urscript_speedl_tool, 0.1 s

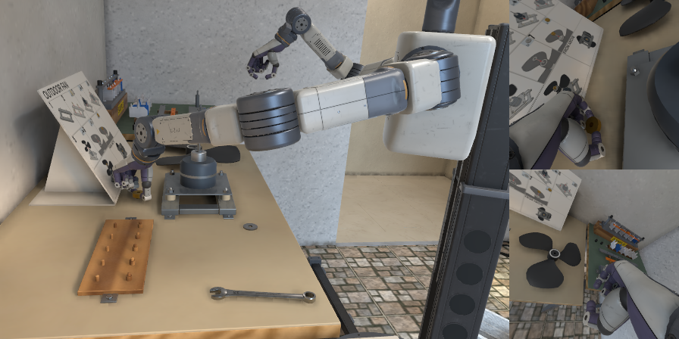R 34 156 1492, 0 100 0, -97 0 23, 13, tips 18 28 109, 17 68 112, 6 43 76, -10 40 66, -21 39 60. L -265 416 1005, -1 100 0, 70 0 -71, 12, tips 17 -27 106, 17 -65 108, 6 -44 65, -10 -41 58, -21 -40 53. Base. Camera 414, 2 31 95, 100 -6 0

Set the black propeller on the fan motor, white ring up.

speedl(in_tool([0.000, 0.000, 0.000, 0.00, 0.00, 0.00]), a=5) # right
rq_move(83) # right
set_thumb([0.002, -0.141, 0.011]) # right
set_index([0.027, 0.132, -0.007]) # right
set_middle([-0.012, 0.287, 0.165]) # right
set_ring([0.000, 0.000, 0.000]) # right
set_little([0.000, 0.000, 0.000]) # right
speedl(in_tool([0.000, 0.000, 0.000, 0.00, 0.00, 0.00]), a=5) # left
rq_move(255) # left
set_thumb([0.000, 0.000, 0.000]) # left
set_index([0.000, 0.000, 0.000]) # left
set_middle([0.000, 0.000, 0.000]) # left
set_ring([0.000, 0.000, 0.000]) # left
set_little([0.000, 0.000, 0.000]) # left
set_base([0.000, 0.000, 0.00])
